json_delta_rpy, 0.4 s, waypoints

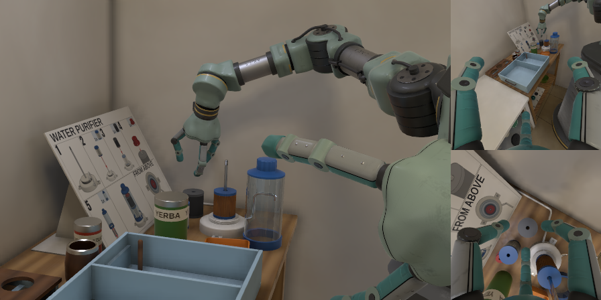R 141 -831 146, -4 -40 -92, -71 66 -25, 61, tips 0 -40 146, 33 19 145, -33 19 145. L 468 70 355, -13 -95 -28, -94 3 34, 142, tips 0 82 147, 71 -41 147, -71 -41 147. Base. Camera 781 390 498, -50 -84 -22, -86 50 4

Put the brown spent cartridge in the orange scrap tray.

{"right": {"position": {"x": -9.1, "y": 47.1, "z": 82.7}, "rotation": {"roll": 9.9, "pitch": -1.8, "yaw": -3.0}, "grip": 0.51, "thumb": {"thumb_x": 0.0, "thumb_y": -4.6, "thumb_z": 0.4}, "index": {"index_x": 5.4, "index_y": 3.5, "index_z": 0.8}, "middle": {"middle_x": -5.1, "middle_y": 3.6, "middle_z": 0.7}}, "left": {"position": {"x": 0.3, "y": -0.5, "z": -0.1}, "rotation": {"roll": 0.0, "pitch": -0.1, "yaw": 0.0}}, "base": {"forward": 0.0, "left": 0.1, "turn_left": 0.0}}
